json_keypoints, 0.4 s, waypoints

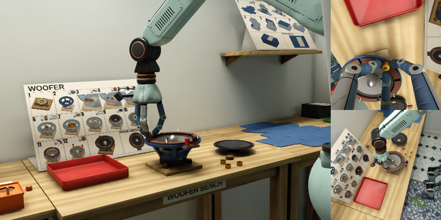R 532 195 114, 0 0 -100, 68 -74 0, 23, tips 0 -20 147, 17 9 147, -17 10 147. Base. Camera -349 746 321, 81 -57 -14, -58 -82 -3
{"arm": {"points": [531.7, 195.3, 234.1, 517.3, 210.9, 114.0, 546.4, 179.2, 114.2], "thumb": [0.0, -19.6, 146.9], "index": [16.9, 9.2, 147.0], "middle": [-17.1, 9.9, 147.0]}, "base": [0.0, 0.0, 0.000]}

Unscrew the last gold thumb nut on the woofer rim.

{"arm": {"points": [531.1, 195.7, 234.4, 533.8, 216.6, 114.3, 529.5, 173.7, 114.5], "thumb": [0.0, -19.7, 146.9], "index": [17.0, 9.3, 146.9], "middle": [-16.8, 9.4, 147.1]}, "base": [-0.1, -0.2, 0.000]}
